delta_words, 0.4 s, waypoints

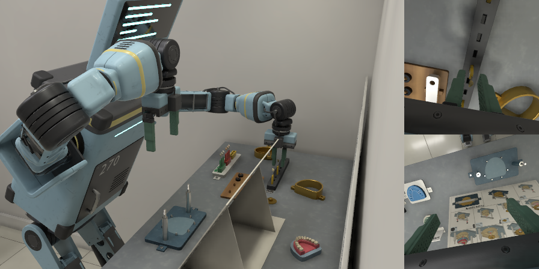R -95 358 941, 0 100 0, 39 0 92, 110. L 289 628 1392, -1 100 0, 93 1 -38, 22. Base. Camera 693, 0 35 94, 100 0 0

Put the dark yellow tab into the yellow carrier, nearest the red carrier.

R right 0 L down 23 away 1 tipaway 0 B500500500
